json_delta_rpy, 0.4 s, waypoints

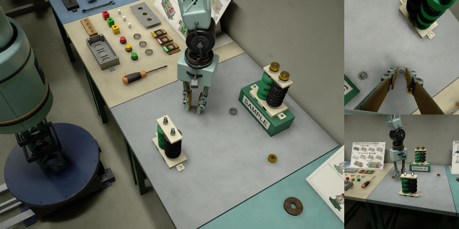R 592 -415 29, 0 0 -100, -67 74 0, 29. Camera 159 -1014 970, 29 52 -81, 87 -49 0

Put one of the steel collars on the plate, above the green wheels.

{"arm": {"position": {"x": -65.0, "y": -34.8, "z": 119.2}, "rotation": {"roll": 1.8, "pitch": 3.2, "yaw": 24.1}, "grip": 0.13}}
